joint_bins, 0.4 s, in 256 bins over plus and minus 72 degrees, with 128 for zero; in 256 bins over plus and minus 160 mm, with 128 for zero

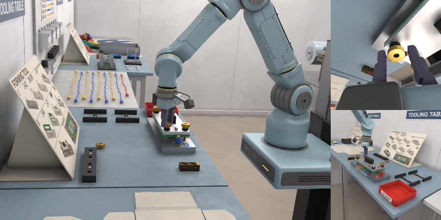R joints -16 30 -11 111 -3 46 26, 521 66 90, 0 0 -100, -61 -79 0, 35. Torso joints 511. Base. Camera 748 1255 480, -18 -94 -27, -98 17 7

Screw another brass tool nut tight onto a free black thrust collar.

145 125 151 133 111 125 60 124 128 128 128 128
